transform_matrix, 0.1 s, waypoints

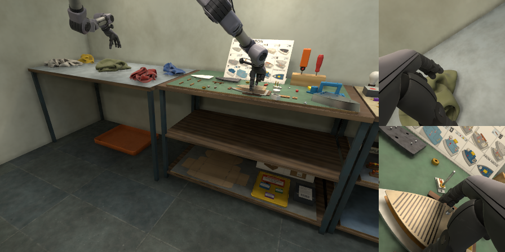R 327 -660 826, 2 5 -100, 98 -18 1, 81, tips 15 1 125, 25 96 127, 5 98 125, -12 43 55, -28 40 51. L 592 425 985, 0 0 -100, -100 0 0, 96, tips 15 12 123, 26 -105 124, 5 -106 125, -16 -106 122, -40 -102 103. Base. Camera -929 -660 1141, 86 26 -43, 29 -96 1
right matrix: 0.180 0.983 0.023 0.327 0.982 -0.181 0.046 -0.660 0.049 0.014 -0.999 0.826; gripper: 0.081; thumb: 0.015 0.001 0.125; index: 0.025 0.096 0.127; middle: 0.005 0.098 0.125; ring: -0.012 0.043 0.055; little: -0.028 0.040 0.051
left matrix: 0.001 -1.000 0.000 0.592 -1.000 -0.001 0.001 0.425 -0.001 0.000 -1.000 0.985; gripper: 0.096; thumb: 0.015 0.012 0.123; index: 0.026 -0.105 0.124; middle: 0.005 -0.106 0.125; ring: -0.016 -0.106 0.122; little: -0.040 -0.102 0.103
base: 0.000 0.000 0.000

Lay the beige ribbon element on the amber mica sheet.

right matrix: 0.180 0.983 0.022 0.327 0.983 -0.180 0.044 -0.660 0.047 0.014 -0.999 0.820; gripper: 0.067; thumb: 0.015 0.013 0.126; index: 0.025 0.095 0.127; middle: 0.005 0.090 0.125; ring: -0.012 0.042 0.056; little: -0.027 0.040 0.051
left matrix: 0.000 -1.000 0.000 0.592 -1.000 0.000 0.000 0.425 0.000 0.000 -1.000 0.984
